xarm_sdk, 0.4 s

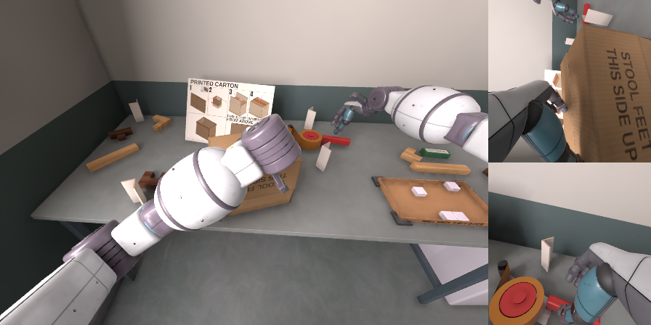R 957 -538 906, 12 32 -94, 94 -35 0, 45, tips 21 25 153, 30 90 155, 6 91 154. L 675 -39 1038, 47 61 -64, -79 61 -1, 67, tips 20 1 153, 21 -118 154, 9 -54 93. Base. Head -7 43. Camera 209 -9 1415, 73 -9 -68, -12 -99 0
right.set_servo_cartesian([956.7, -537.7, 905.9, 179.9, -19.9, 69.7])
right.set_gripper_position(320)
right.move_thumb(21.1, 25.2, 153.0)
right.move_index(30.0, 90.3, 154.7)
right.move_middle(5.6, 90.6, 154.3)
left.set_servo_cartesian([675.3, -38.7, 1037.8, -179.5, 50.0, -127.1])
left.set_gripper_position(478)
left.move_thumb(20.1, 1.2, 153.4)
left.move_index(21.4, -118.0, 154.5)
left.move_middle(8.5, -54.2, 93.1)
base.move(0.0, 0.0, 0.0)
head.move(-6.9, 42.8)

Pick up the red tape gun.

right.set_servo_cartesian([957.5, -536.0, 875.8, 179.9, -19.9, 69.2])
right.set_gripper_position(248)
right.move_thumb(21.1, 30.2, 153.0)
right.move_index(30.0, 85.3, 154.7)
right.move_middle(5.6, 85.6, 154.3)
left.set_servo_cartesian([678.1, -39.3, 1025.0, -178.4, 49.1, -126.3])
left.set_gripper_position(370)
left.move_thumb(41.2, -5.7, 154.1)
left.move_index(26.1, -120.7, 154.5)
left.move_middle(8.6, -54.2, 93.2)
base.move(0.1, 0.0, 0.0)
